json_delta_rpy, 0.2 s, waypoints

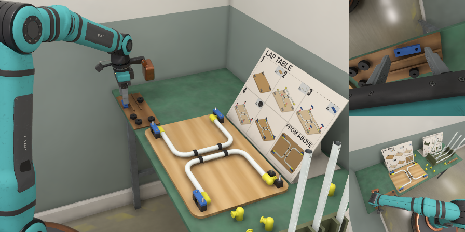R 564 453 746, 0 0 -100, 17 99 0, 70. Camera 138 -903 1546, 36 76 -54, 90 -44 -1

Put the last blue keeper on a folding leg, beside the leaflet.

{"arm": {"position": {"x": 0.8, "y": 0.8, "z": -22.1}, "rotation": {"roll": 0.0, "pitch": -0.1, "yaw": -0.1}}}
